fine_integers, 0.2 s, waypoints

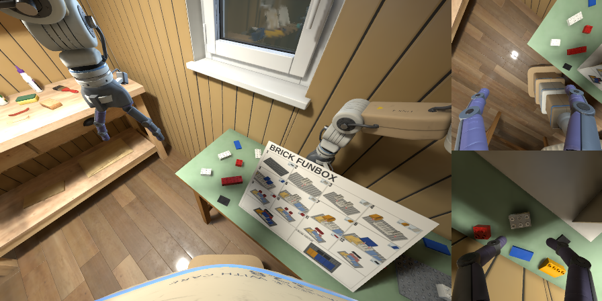R 446 -347 76, 1 0 -100, 9 100 0, 68, tips 0 -43 146, 0 42 147. L 400 253 344, 0 0 -100, 0 -100 0, 126, tips 0 75 146, 0 -74 147. Base. Head 0 48. Camera 100 0 622, 67 0 -75, 0 -100 0
44614,-34731,7643,1477,31328,65,6796,0,-4285,14580,0,4171,14682,40013,25259,34393,-31414,-7,31,12610,0,7457,14601,0,-7406,14654,0,0,0,-16,8367

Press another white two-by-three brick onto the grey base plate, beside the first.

44624,-34620,7671,1473,31322,75,6810,0,-4276,14584,0,4162,14689,40038,25391,34356,-31410,4,45,12610,0,7458,14600,0,-7409,14653,2829,3892,826,-20,8395
